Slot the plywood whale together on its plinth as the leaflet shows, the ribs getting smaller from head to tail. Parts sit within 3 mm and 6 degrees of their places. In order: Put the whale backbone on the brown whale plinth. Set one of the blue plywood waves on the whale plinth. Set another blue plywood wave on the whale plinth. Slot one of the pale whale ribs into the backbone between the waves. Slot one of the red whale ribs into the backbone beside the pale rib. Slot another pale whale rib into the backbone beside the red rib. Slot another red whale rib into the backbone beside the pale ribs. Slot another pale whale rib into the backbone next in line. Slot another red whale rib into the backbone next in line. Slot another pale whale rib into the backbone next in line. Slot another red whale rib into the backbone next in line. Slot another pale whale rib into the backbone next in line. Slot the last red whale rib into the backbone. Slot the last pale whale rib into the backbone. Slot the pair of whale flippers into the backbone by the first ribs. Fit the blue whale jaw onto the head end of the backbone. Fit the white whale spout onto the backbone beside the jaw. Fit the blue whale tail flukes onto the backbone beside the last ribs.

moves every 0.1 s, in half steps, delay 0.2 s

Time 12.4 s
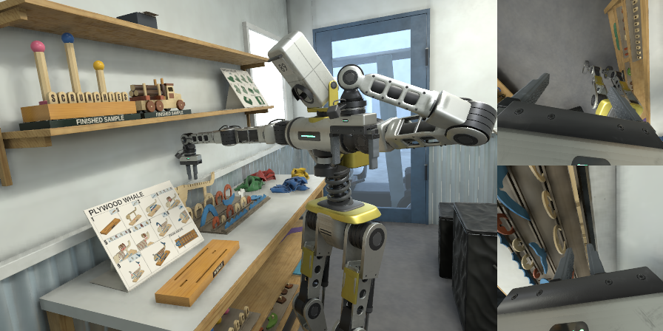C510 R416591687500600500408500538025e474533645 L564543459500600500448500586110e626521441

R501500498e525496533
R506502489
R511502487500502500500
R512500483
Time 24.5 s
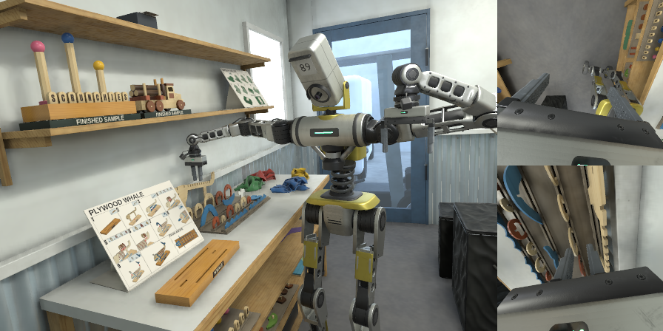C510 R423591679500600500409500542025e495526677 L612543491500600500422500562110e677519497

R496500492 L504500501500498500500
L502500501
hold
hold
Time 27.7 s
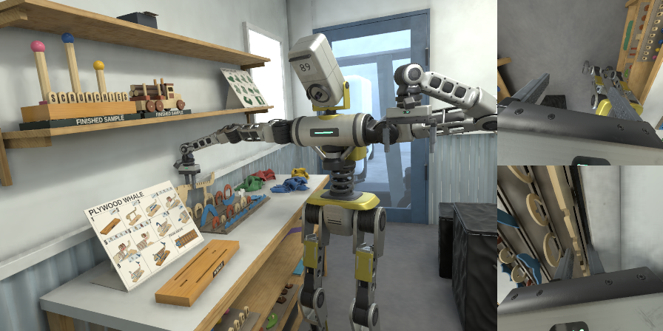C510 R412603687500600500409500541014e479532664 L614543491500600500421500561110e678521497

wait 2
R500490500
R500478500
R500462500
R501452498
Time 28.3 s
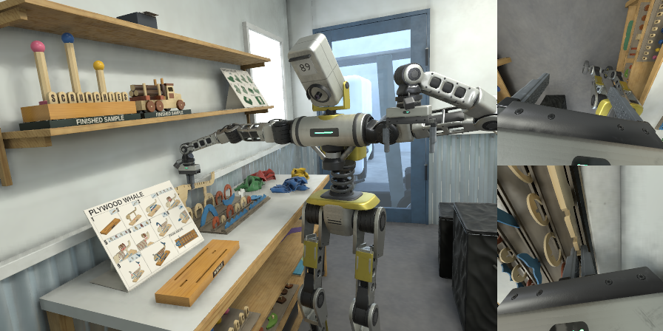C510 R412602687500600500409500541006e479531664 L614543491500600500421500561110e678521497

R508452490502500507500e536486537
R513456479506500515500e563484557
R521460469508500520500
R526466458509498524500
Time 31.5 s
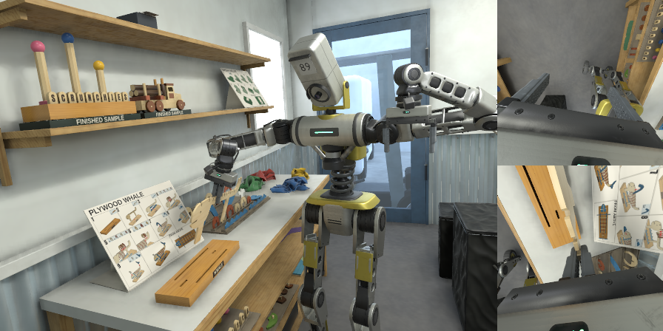C510 R460587551469594512412466532006e461541614 L614543491500600500421500561110e678521497

R491512394
R488512395
R485512398498498499500
R484514408
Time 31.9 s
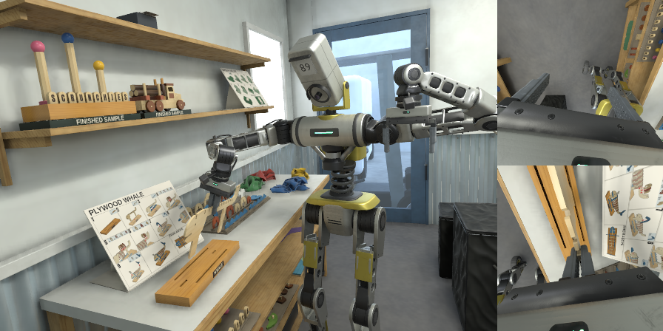C510 R459590528468594512412466532006e464540592 L614543491500600500421500561110e678521497

R486516426
R491520451497498501500
R494520475
R496512492500498500500
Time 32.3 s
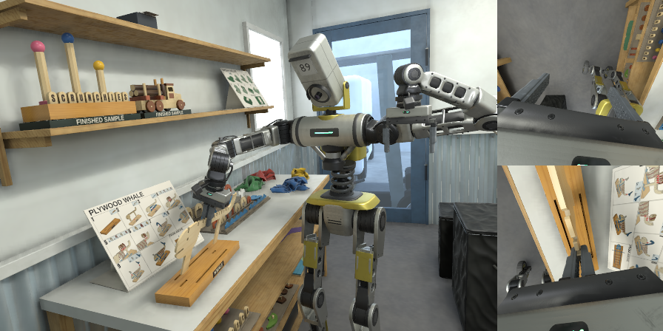C510 R456593508469594511411467532006e472541574 L614543491500600500421500561110e678521497

hold
hold
hold
hold
hold
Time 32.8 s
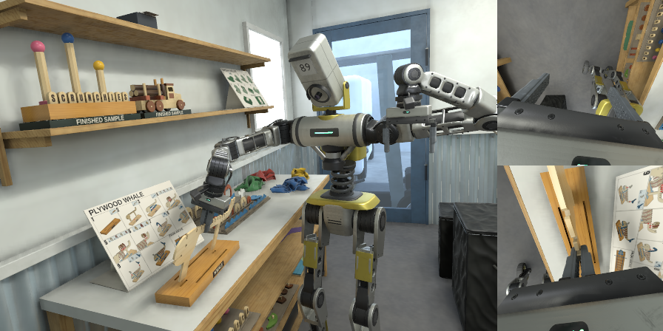C510 R455596505468594511411466531006e474541571 L614543491500600500421500561110e678521497

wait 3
R503514499503502503500
R504526499504502506500
R504526499
R502516501
R500510500
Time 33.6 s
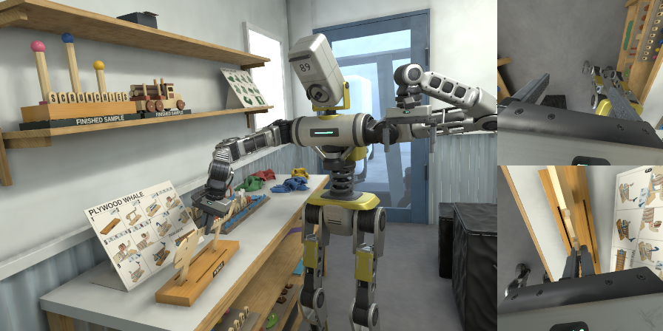C510 R456599505467593513412464531006e476543570 L614543491500600500421500561110e678521497

R501510498
R503512497
R508514494
R513514494
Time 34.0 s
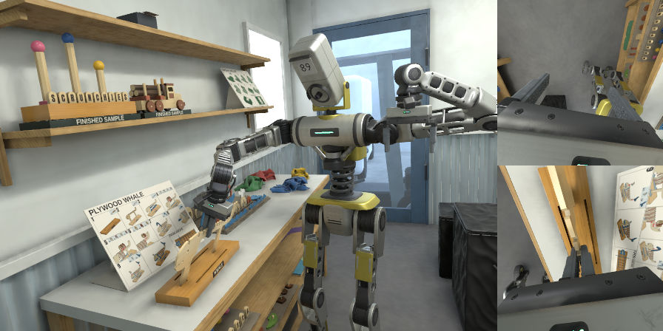C510 R456600505465593513412463531006e476543570 L614543491500600500421500561110e678521497

R513514494
R503510499496500488500
R491506501494500481500
R479504506492500474500
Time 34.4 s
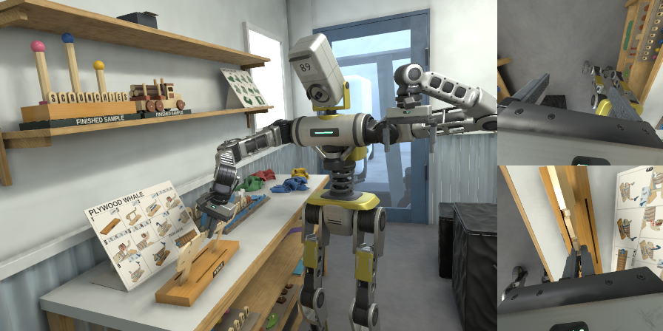C510 R458601504463592514413461531006e477544568 L614543491500600500421500561110e678521497

R472504508491500470500
R468506508489500469500
R467510510490500472500
R470514509492500474500
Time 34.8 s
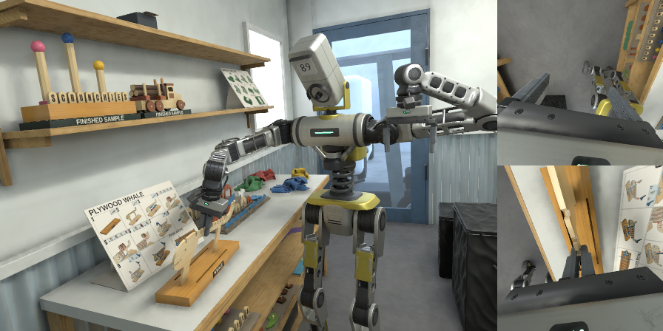C510 R454599506476597509409474532006e474543572 L614543491500600500421500561110e678521497

R475520506492500479500
R480526504494500485500
R484532503497500491500
R489538501
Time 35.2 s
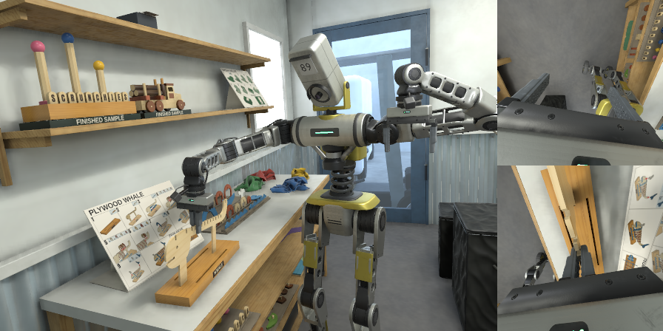C510 R448598508494600503406493533006e472543575 L614543491500600500421500561110e678521497

R494544500
hold
hold
R497536501
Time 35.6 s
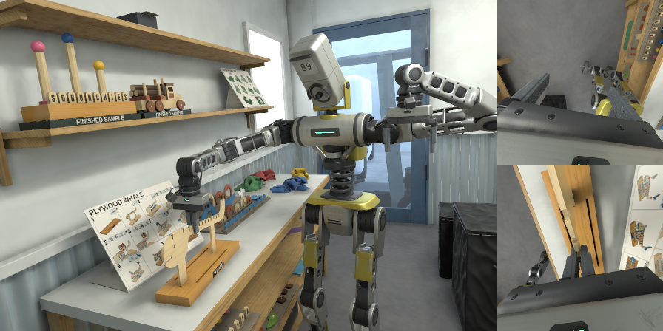C510 R446599508497600501406497533006e472543575 L614543492500600500421500561110e678521497

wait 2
R497526501
R497516501
R497506501
R498498499
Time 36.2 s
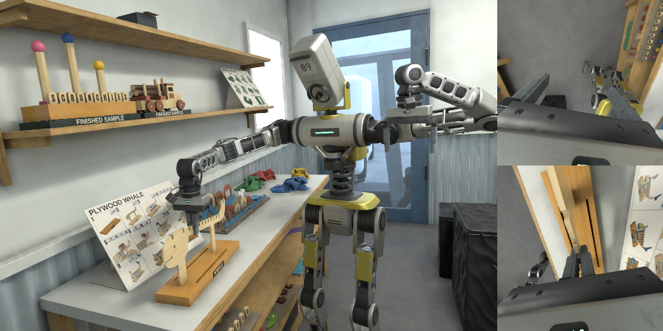C510 R446599508497600501406497533006e472543575 L614543491500600500421500561110e678521497

R503498499505500504500
R511500497505500510500
R516504495506500515500
R519506494507500517500
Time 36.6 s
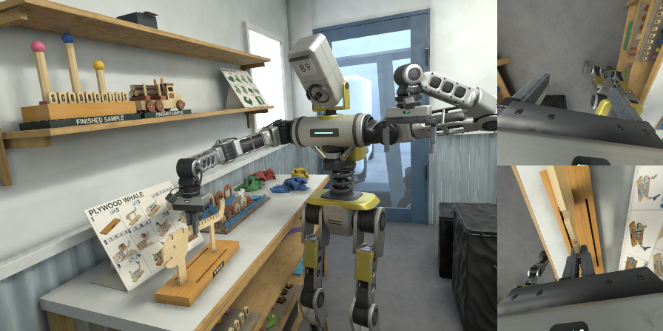C510 R446599508495600503406495533006e472543575 L614543491500600500421500561110e678521497

R519508494507500517500
R521508494507498517500
R521510494509498518500
R519510494507500517500
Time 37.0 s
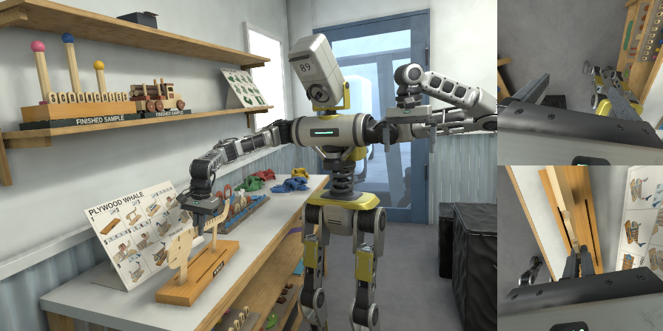C510 R450599506482598507407481533006e473543574 L614543491500600500421500561110e678521497

R516508497506500515500
R511508497505500510500
R507504498504500506500
hold
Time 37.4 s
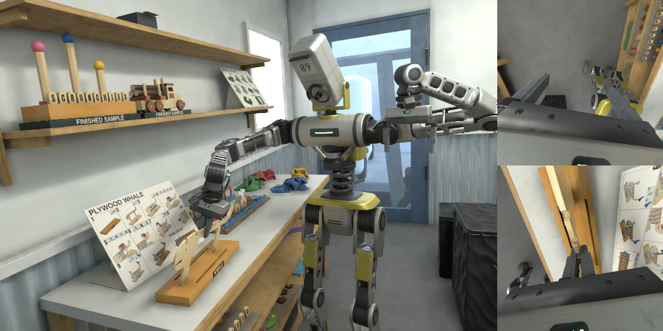C510 R455601505470595511411468531006e475543571 L614543491500600500421500561110e678521497

hold
hold
hold
hold
hold
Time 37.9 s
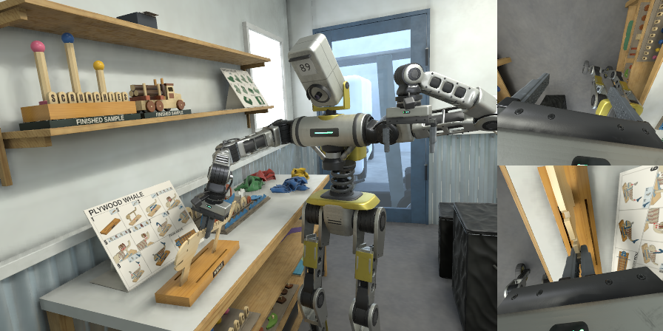C510 R455601505468594512411466531006e475544570 L614543491500600500421500561110e678521497

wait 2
R501500498504502501500
hold
R501506498504502501500
R500510500
R500512500502500501500
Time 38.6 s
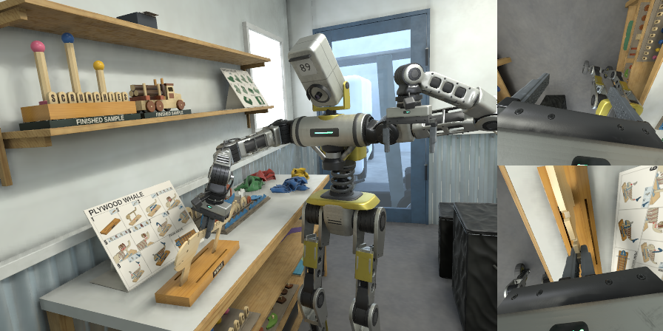C510 R455601505467594513412465531006e476543569 L614543491500600500421500561110e678521497

R498514499
R503514497
R506514496
R511516493
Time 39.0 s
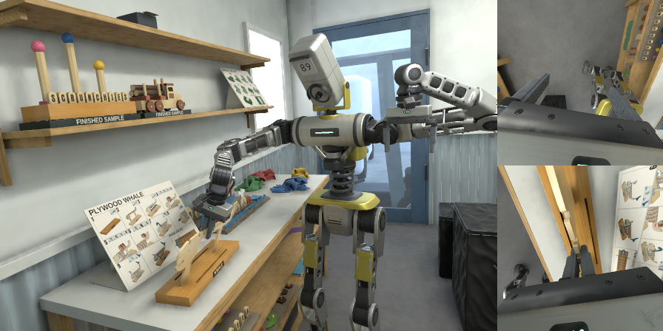C510 R456601505466593514412463531006e477544569 L614543491500600500421500561110e678521497

R511516493
R501512496497500489500
R489508501494500479500
R480506504490500473500
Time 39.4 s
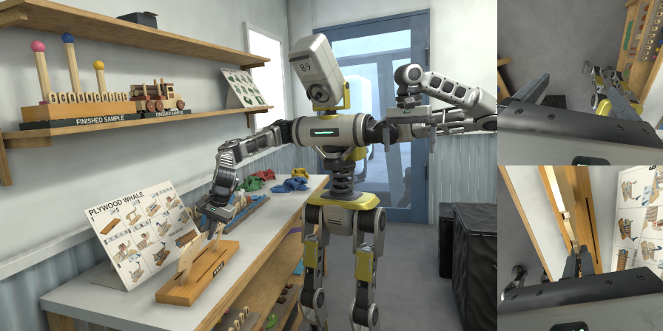C510 R457602504464592515413461530006e478544568 L614543491500600500421500561110e678521497

R473506506490500472500
R470508509489500469500
R468512508490500472500
R470518507492500474500
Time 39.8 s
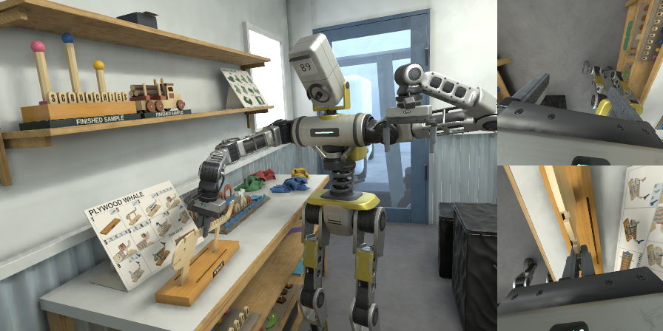C510 R453600506479597510408477532006e475543571 L614543491500600500421500561110e678521497

R475522506492500479500
R480530504494500485500
R484536503497500491500
R491542501
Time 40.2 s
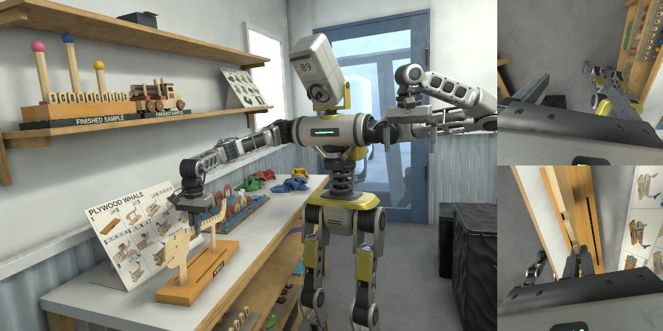C510 R447599508496600504406495533006e473543573 L614543491500600500421500561110e678521497

R496548501
hold
hold
hold
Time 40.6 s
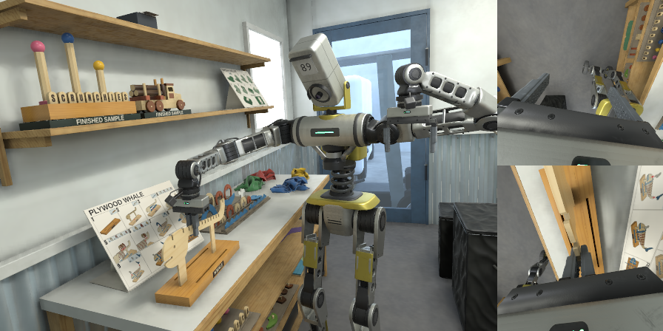C510 R446600508498600502406497533006e473543573 L614543492500600500421500561110e678521497

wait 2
R497530501
R496520501
R496510501
R497500501
R504500499503500503500
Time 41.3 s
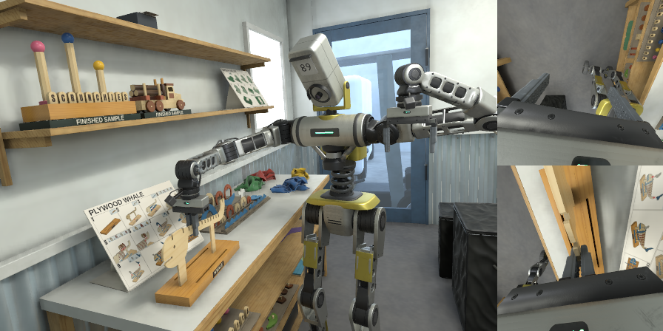C510 R446600508498600502406498533006e473543573 L614543491500600500421500561110e678521497

R511502497505500510500
R516506495508500515500
R519508494508500515500
R518510495507500517500
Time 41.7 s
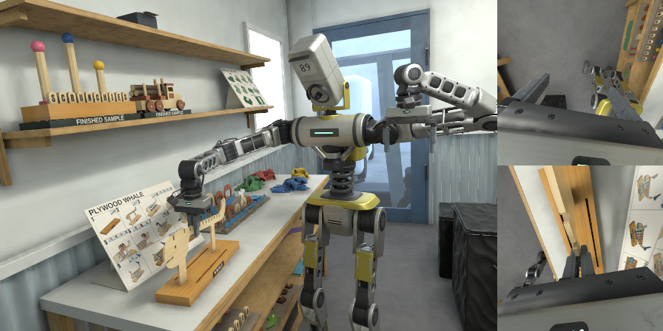C510 R447600507493600504406492533006e473543574 L614543491500600500421500561110e678521497

R518510495509500518500
R518510495510500516500
R518512495510500516500
R516512497508500513500
